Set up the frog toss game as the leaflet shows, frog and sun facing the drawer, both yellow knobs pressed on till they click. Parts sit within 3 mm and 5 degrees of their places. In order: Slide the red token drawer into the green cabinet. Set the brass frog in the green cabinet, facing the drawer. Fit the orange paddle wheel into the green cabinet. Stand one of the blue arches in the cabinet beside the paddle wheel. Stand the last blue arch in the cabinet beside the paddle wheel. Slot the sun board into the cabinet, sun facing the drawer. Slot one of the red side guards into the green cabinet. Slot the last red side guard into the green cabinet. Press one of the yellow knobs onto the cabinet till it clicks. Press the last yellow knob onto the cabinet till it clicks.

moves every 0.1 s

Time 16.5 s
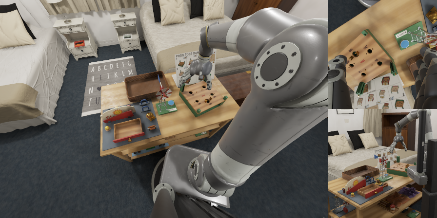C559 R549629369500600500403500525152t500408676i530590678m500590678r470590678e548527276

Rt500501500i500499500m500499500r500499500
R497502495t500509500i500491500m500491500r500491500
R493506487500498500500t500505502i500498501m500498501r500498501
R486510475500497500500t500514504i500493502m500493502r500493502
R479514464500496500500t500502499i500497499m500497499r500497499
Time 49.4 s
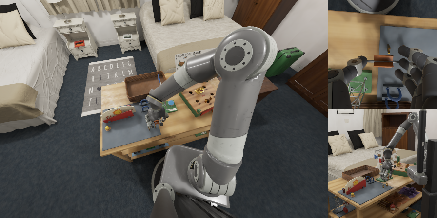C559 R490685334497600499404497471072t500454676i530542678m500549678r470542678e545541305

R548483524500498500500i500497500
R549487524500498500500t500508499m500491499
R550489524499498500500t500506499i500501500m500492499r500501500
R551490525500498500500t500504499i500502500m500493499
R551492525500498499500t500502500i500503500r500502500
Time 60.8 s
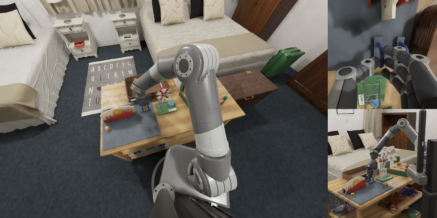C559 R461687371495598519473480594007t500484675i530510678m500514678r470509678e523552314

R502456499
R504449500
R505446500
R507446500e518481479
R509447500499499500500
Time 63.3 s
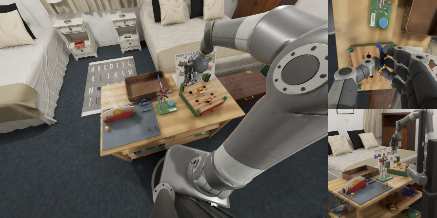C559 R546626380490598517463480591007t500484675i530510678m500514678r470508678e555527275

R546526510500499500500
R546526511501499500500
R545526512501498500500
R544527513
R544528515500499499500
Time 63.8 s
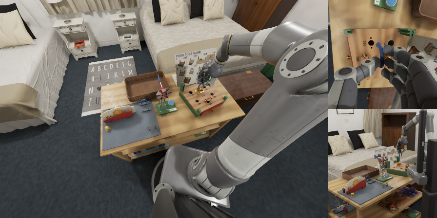C559 R571641387489598517461480590007t500484675i530510678m500514678r470508678e568533285

R543530515500499500500
R541530516501498500500
R541531517
R539531517500499500500
R538532517500499500500
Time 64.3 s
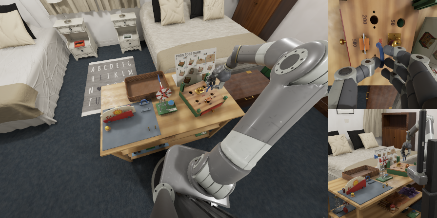C559 R594658396488598516458480589007t500484675i530510678m500514678r470508678e583546298

R535531516501498500500
R529529514
R520523509
R510517504
R503508501
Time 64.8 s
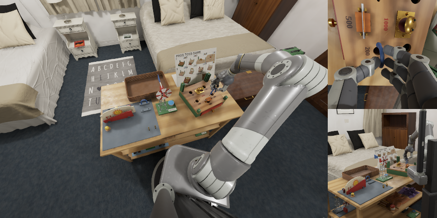C559 R608672402487598516457480588007t500484675i530510678m500514678r470508678e593559306

hold
hold
hold
hold
R500503500502500500500
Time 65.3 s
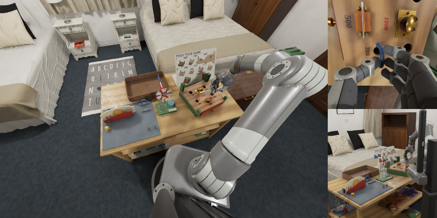C559 R608673402488598517457480588007t500484675i530510678m500514678r470508678e593559306

R500506500503501501500
R500505500
R500503500
R500505500
R500507500
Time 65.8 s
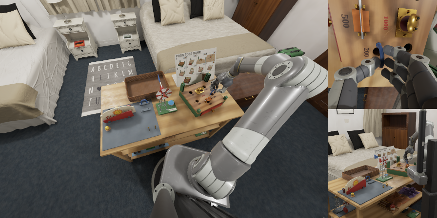C559 R608676402487597519458477588007t500484675i530510678m500514678r470508678e594560306

R500505500
hold
hold
hold
hold
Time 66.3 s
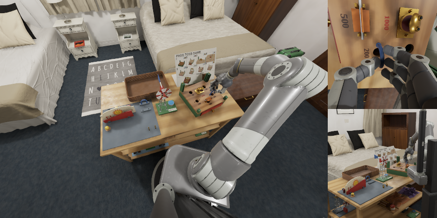C559 R608677402487597519458477588007t500484675i530510678m500514678r470508678e594560306

R500502500
R500505500t500501500
R500504500m500499500
Rt500499500i500501500m500501500r500501500
Rt500498500i500503500m500502500r500503500
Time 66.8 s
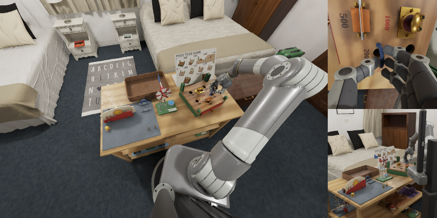C559 R608678402487597519458477588008t500483676i530510678m500515679r470509678e595561307

Rt500496500i500504500m500504500r500504500
Rt500495500i500505500m500505500r500505500
Rt500494500i500509500m500506500r500511500
Rt500496500i500508500
hold
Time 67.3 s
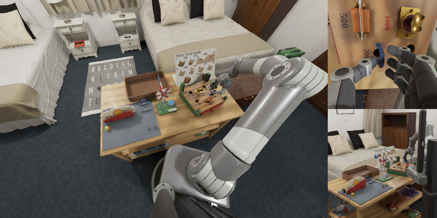C559 R608679402487597519458477588021t500477676i530520678m500521678r470520678e595561307

hold
R500498500
R498489499
R493478499
R481470499
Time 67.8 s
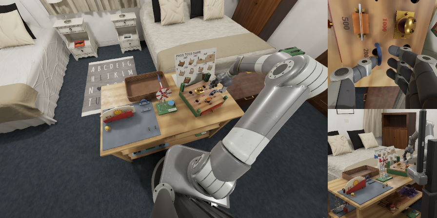C559 R606672402487597519458477588022t500477676i530521678m500522678r470521678e593558305

R468468499
R457467498499501499500
R451465498
R448465498500501500500
R448467497500502500500
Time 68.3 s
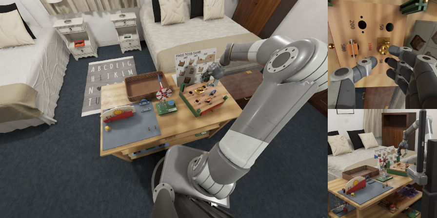C559 R581653401488597520459477588022t500477676i530521678m500522678r470521678e579545299

R447468497
R447467497499501500500
R447467497499501500500
R448468497499501500500
R448468497499501500500
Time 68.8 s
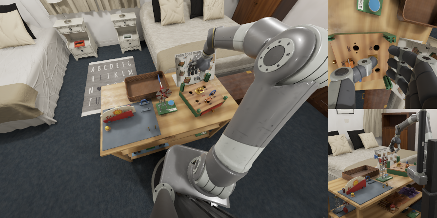C559 R552635399490598519461478590022t500477676i530521678m500522678r470521678e563536293

R447467496499502500500
R447466496
R448466495500501500500
R449467495500501500500
R448467494499502500500
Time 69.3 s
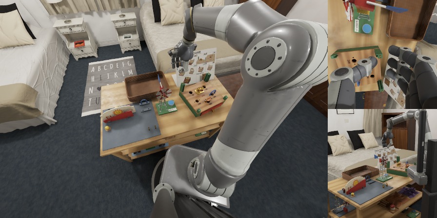C559 R522616397491598519464479591022t500477676i530521678m500522678r470521678e552532289

R448468494
R447472494500501500500
R444484493500502500500e486503507
R442500493500502500500
R446520494500502500500
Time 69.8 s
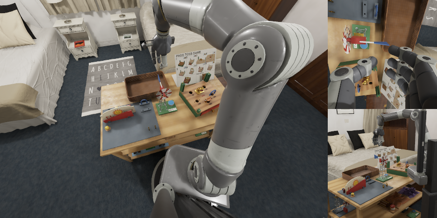C559 R492609393492598519467480592022t500477676i530521678m500522678r470521678e543533291

R452535493500502500500
R461546493500502500500
R468551495500501500500
R473555496500501500500
R476557496
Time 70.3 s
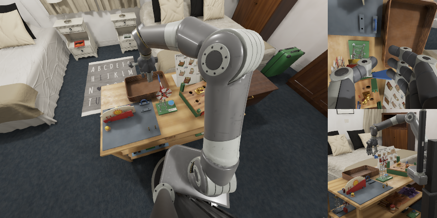C559 R472636390494598518470481594022t500477676i530521678m500522678r470522678e534539301

R478558496500501500500
R479559496
R479559497501501501500
R480558497501501501500e484523522
R482553497500501500500e484524521
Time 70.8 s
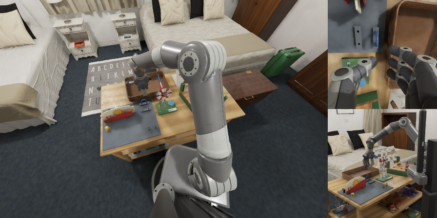C559 R460667388495598518472481594022t500477676i530521678m500522678r470522678e525550313

R485547497500501500500
R490536498
R495524498
R499511500
hold
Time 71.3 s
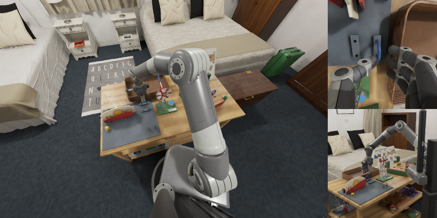C559 R456682387495598518473481594022t500477676i530521678m500522678r470522678e519558318

hold
hold
hold
R500511499
R501521499500501500500
R500524500
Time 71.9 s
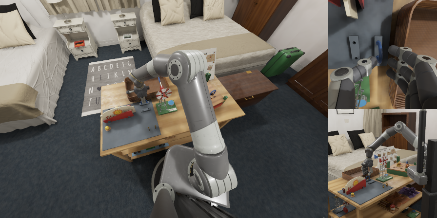C559 R456688387495598518473481595022t500477676i530521678m500522678r470522678e518560320

R500519500
R500511500
hold
hold
Rt500504500i500496500m500495499r500496500
Rt500505500m500494499r500495500
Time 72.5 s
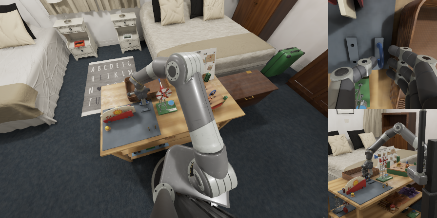C559 R456692387495598518473481595021t500477676i530521678m500521678r470521678e516563321

Ri500496500m500494500
Rt500505500i500495500m500495500r500495500
Rt500505500m500496500r500495500
Rt500505500i500495500m500495500r500495500
Rt500505500i500495500m500495500r500495500
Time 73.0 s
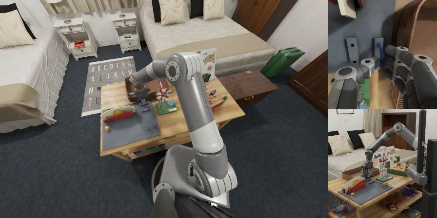C559 R456692387495598518473481595007t500484676i530514678m500514678r470513678e516563321

Rt500499500i500495500m500500499r500495500
Ri500495500m500500499r500495500
Rt500502499i500501500m500497499r500500499
Rt500505498i500500499r500500499
hold
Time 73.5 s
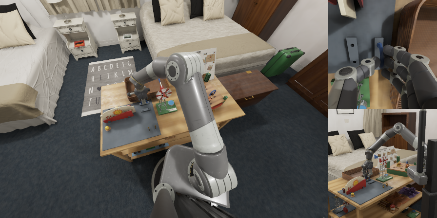C559 R456692387495598518473481595007t500484676i530510678m500514678r470509677e516563321

hold
Rt500504499m500496499
hold
hold
R501490499
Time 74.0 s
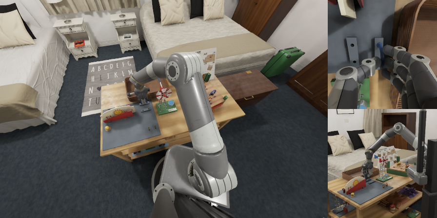C559 R456691387495598518473481595006t500485676i530510677m500515679r470509677e516563321

R501478499
R502463498
R504453497
R507447494500499500500
R510446491
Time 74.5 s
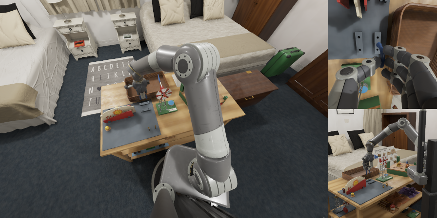C559 R458668385494598519473480594006t500485676i530510677m500515679r470509677e522552313

R513446490
R514447489499499500500
R516448487
R517448486500498499500e519478472
R519449485
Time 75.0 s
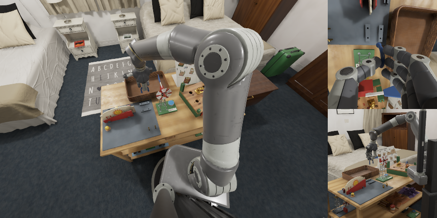C559 R466639378494598520470480593006t500485676i530510677m500515679r470509677e531537298

R522450485499499500500
R526452485499498500500
R530455485
R537461487499498500500m500494498
R543467489499498500500
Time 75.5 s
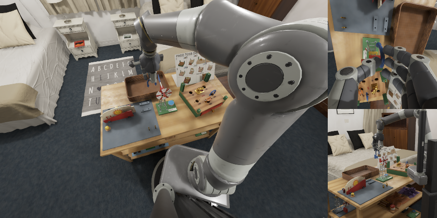C559 R483615370493598519467479592006t500485676i530510677m500515679r470509677e540527277

R550477492500498500500
R554487494500498499500
R556499497499498499500
R555508501499498500500
R554515504500498500500
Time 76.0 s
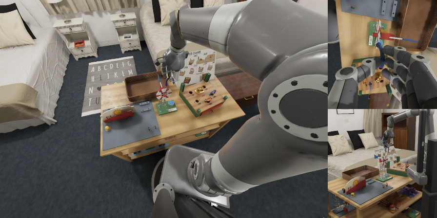C559 R513612368492598519463479591006t500485676i530510677m500514679r470509677e543524262

R553520505500498499500
R550524507500498499500
R547528509
R545532510500499500500
R543534511500498500500
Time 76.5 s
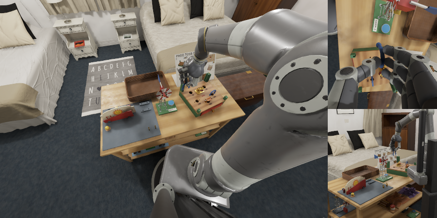C559 R539628373491598519460479589006t500485676i530510677m500514679r470509677e547525266

R541536511
R539538512501499499500
R537539512501499499500
R536540512501499500500
R535542512501499500500
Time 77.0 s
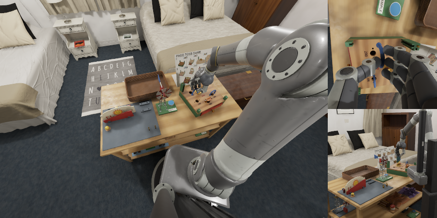C559 R560650379490598519458479588006t500485676i530510677m500514679r470509677e557530281

R532543511
R526544509501499499500
R519542506
R511534503
R504523502500500500500
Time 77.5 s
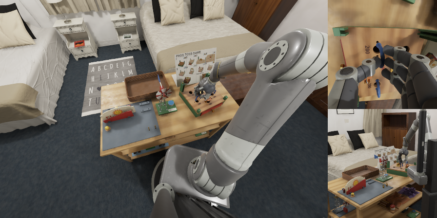C559 R572672383491598519457479588006t500485676i530510677m500514679r470509677e567538295

R500511500
R499503500
hold
hold
R500502500503499501500
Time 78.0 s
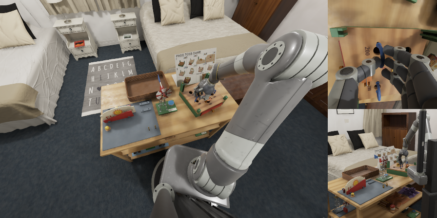C559 R571674383490598519457478587006t500485676i530510677m500514679r470509677e568540297

R501503499504499502500
R501502499
R500503499
R499505500
R500507500501500500500
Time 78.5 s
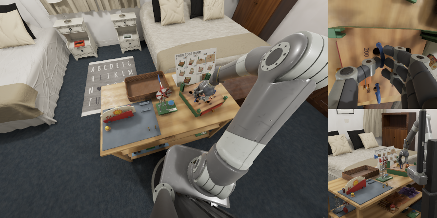C559 R572676383489597522456475586006t500485676i530510677m500514679r470509677e571540297

hold
hold
hold
hold
R501503500
R500506500t500502499m500496498
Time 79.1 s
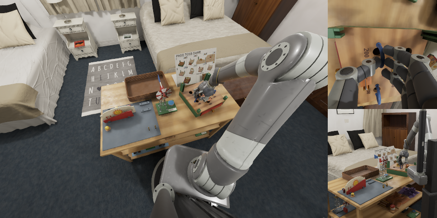C559 R572677383489597523456475586006t500485676i530510677m500514679r470509677e571541297

R500504500t500501500m500499500
Rt500499500i500501500m500501500r500501500
Rt500498500i500503500m500502500r500503500
Rt500496500i500504500m500503500r500504500
R500500500t500495500i500505500m500504500r500505500
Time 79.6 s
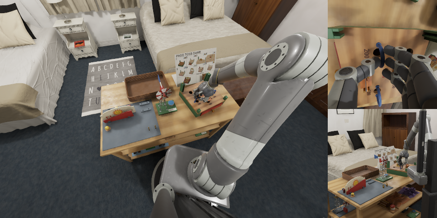C559 R572678383489597523456475586010t500483676i530512677m500516679r470511677e571541298

Rt500493500i500509501m500506500r500509501
Rm500505499r500508501
Ri500506501m500503499r500506501
Rm500501499r500503500
R500498500t500497500i500503500m500502500r500504500
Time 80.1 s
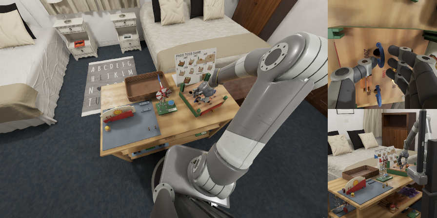C559 R572678383489597523456475586022t500477676i530521678m500522678r470520678e571541298

R498490498i500503500
R494482495
R482482486499500500500
R470486477
R459491469498501499500
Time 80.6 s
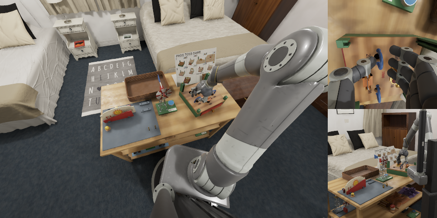C559 R564671377489597522456475586026t500474676i530523678m500523678r470524678e565535291

R453493464
R450495462498501500500
R450497461498501500500
R450499462498501500500
R448498464498501499500
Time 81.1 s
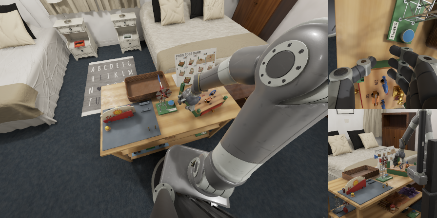C559 R537669356491598520458478588026t500474676i530524678m500523678r470524678e550527277

R447498466497501499500
R446498468497501500500
R444498471497501500500
R442497475497501500500
R440496481497501500500
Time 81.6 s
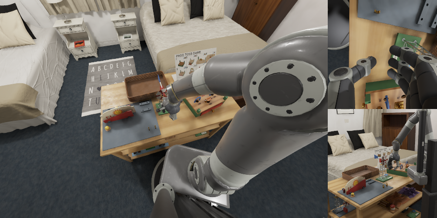C559 R506667339493598516460483590026t500474676i530524678m500523678r470524678e540525270

R439497487497502500500
R438497494498502500500
R437497500498501499500
R437497506498501500500
R438498511498501500500
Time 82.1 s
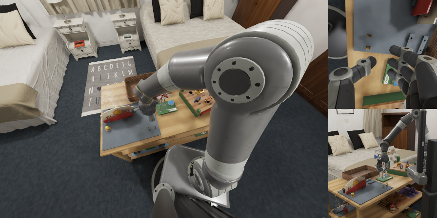C559 R471665337495599512462487592026t500474676i530524678m500523678r470524678e529530281

R439498514498501500500
R439498516499501500500
R440498518499501500500
R440498520
R440499522499501500500
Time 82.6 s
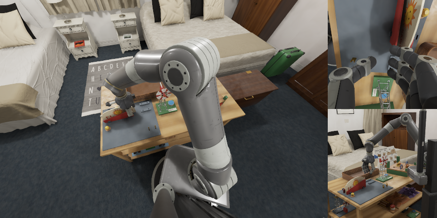C559 R437664346497600509464491593026t500474676i530524678m500524678r470524678e511543296

R441500521
R445502519
R453503517500500501500
R466505513
R478506509500500501500
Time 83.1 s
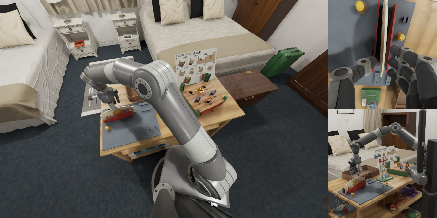C559 R410666356498600506465493593026t500474676i530524678m500524678r470524678e492562305

R490504504
hold
hold
hold
R500507499500501500500
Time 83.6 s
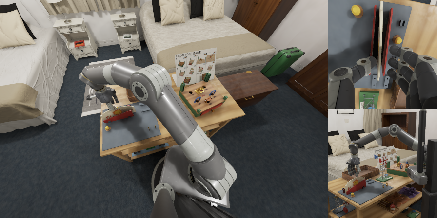C559 R407667357497600507465493593026t500474676i530524678m500524678r470524678e490564306

R500515499
R501521499
R501522500
R501519500
R500515500e500506505
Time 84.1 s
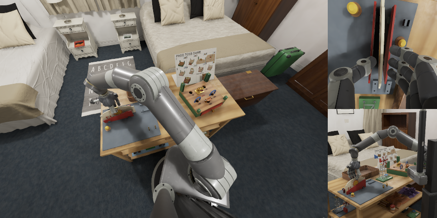C559 R408678357498600506466493594026t500474676i530524678m500524678r470524678e488568308

R500508500e501504504
hold
hold
Rt500505500i500496500m500495500r500496500
Rt500506500i500495500m500494500r500495500
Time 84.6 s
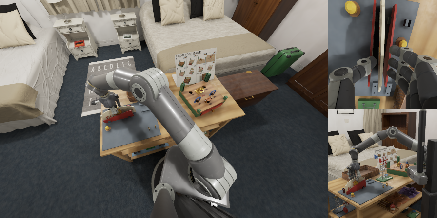C559 R408680357498600506466493594022t500476676i530522678m500522679r470522678e488569309

Ri500495500r500495500
Rt500506500i500495500m500494500r500495500
Rt500506500i500495500m500494500r500495500
Rt500506500i500495500m500494500r500495500
Rt500506500i500495500m500494500r500495500
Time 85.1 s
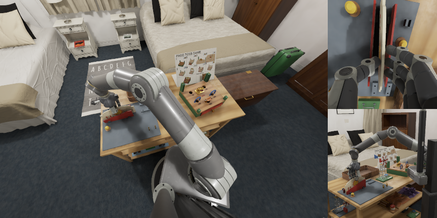C559 R408680357498600506466493594005t500484676i530515678m500513679r470515678e488569309

Rt500506500i500495500m500494500r500495500
Rt500501500i500495500m500499500r500495500
Ri500494500m500499499r500494500
Rt500508497i500497499m500494498r500497499
Rt500520491i500493496m500489495r500493496
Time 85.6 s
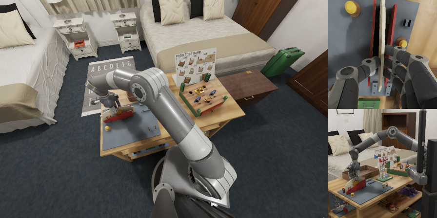C559 R408679357498600506466493594002t500485677i530511679m500511679r470511679e488569309

Rt500530484i500488493m500484493r500488493
Rt500531482i500486493m500483492r500485493
Rt500530483i500485493m500482492
hold
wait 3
R500498500
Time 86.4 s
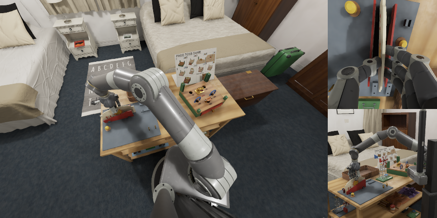C559 R408680357498600506466493594000t500488676i530511678m500510678r470511678e488569309

hold
hold
hold
R501489500
R502477500
R507464502
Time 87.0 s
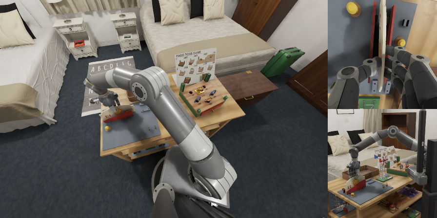C559 R408675357498600507466493594000t500488676i530511678m500510678r470511678e489567307

R513455505
R520451509
R524451510500499500500
R527452511
R528452512500500499500
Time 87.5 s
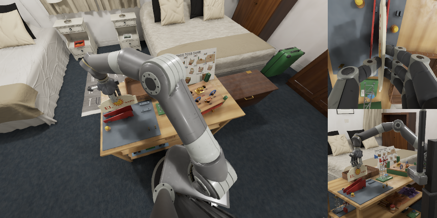C559 R419649361497600507465492593000t500488676i530511678m500510678r470511678e500554303

R529453513
R530454513500499499500
R531454513
R532455514
R532456514500500499500
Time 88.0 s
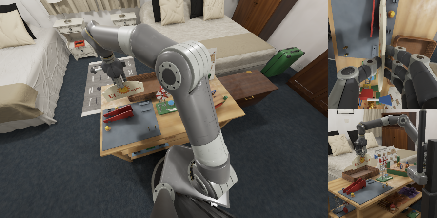C559 R435623369497600508464492593000t500488676i530511678m500510678r470511678e511544299

R533457514500499499500
R534457515500499499500
R536459516
R538463518500499499500
R540465518
